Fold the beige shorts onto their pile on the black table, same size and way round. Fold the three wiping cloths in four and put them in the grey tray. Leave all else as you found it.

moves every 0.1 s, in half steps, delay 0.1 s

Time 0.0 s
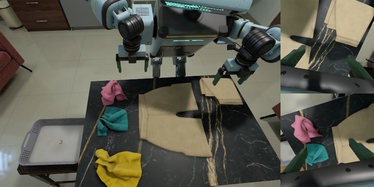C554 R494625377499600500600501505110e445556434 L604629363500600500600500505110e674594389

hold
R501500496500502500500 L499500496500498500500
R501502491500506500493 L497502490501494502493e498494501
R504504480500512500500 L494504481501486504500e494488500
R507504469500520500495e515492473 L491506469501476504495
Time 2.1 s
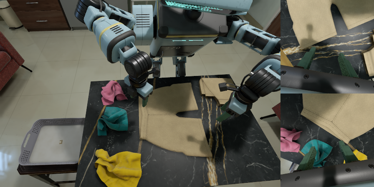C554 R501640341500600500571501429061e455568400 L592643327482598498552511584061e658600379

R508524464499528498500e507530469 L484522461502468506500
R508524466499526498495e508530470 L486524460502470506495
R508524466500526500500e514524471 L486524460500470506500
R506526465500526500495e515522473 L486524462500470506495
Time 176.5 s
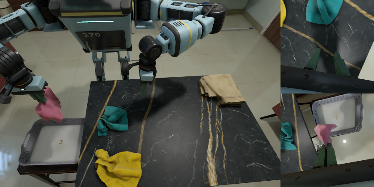C554 R401630335500600500400500493003e337589376 L505638360488598487493512599037e578576406

B505491500
B505491500
B505492500
B505492500
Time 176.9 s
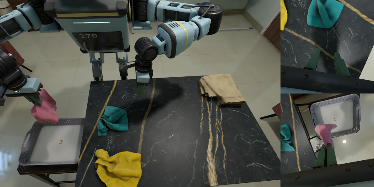C554 R397630333500600500400500493003e334589374 L501638357488598487493512599037e574576404

B504493500
B504493500
B503494500
B503494500
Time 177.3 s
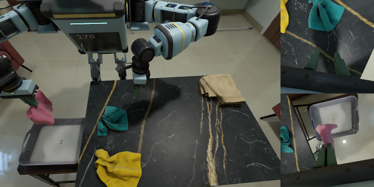C554 R395630331500600500400500493003e331589372 L498638355488598487493512599037e571576402

B503495500
B503496500
B502497500
B501497500
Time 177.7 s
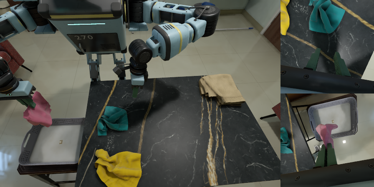C554 R393630329500600500400500493003e329589371 L496638354488598488493512599037e569576401

hold
hold
hold
hold
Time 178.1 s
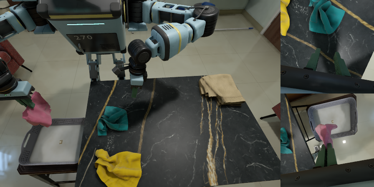C554 R392630330500600500400500493003e329589371 L496638354488598487493512599037e569576401

hold
hold
hold
hold
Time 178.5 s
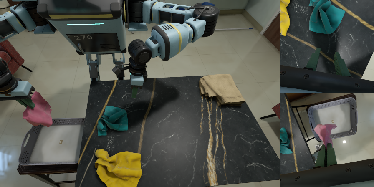C554 R392630330500600500400500493003e329589371 L496638354488598487493512599037e569576401

hold
hold
hold
hold
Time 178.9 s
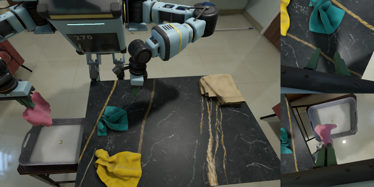C554 R392630330500600500400500493003e329589371 L496638354488598487493512599037e569576401

hold
hold
hold
hold
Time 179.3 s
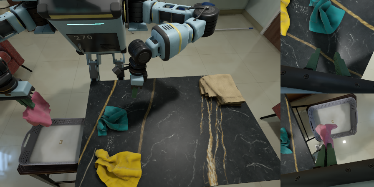C554 R392630330500600500400500493003e329589371 L496638354488598487493512599037e569576401

hold
hold
hold
hold
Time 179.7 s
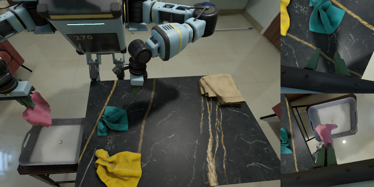C554 R392630330500600500400500493003e329589371 L496638354488598487493512599037e569576401

hold
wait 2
R491502498
R480508495
R462514492
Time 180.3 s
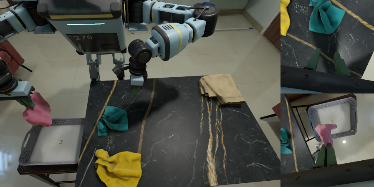C554 R391631329500600500400500493003e327589372 L496638354488598487493512599037e569576401

R447520488
R435526484
R428532483
R427534484
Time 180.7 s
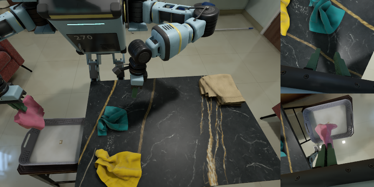C554 R379635327500600500400500493003e320592377 L496638354488598487493512599037e569576401

R429534485
R432536487
R434536488
R436538487
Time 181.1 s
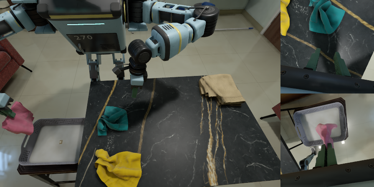C554 R364643324500600500400500493003e314595383 L496638354488598487493512599037e569576401

R439540491
R438542493498500501500
R438542495e480504525
R440542495e483502522
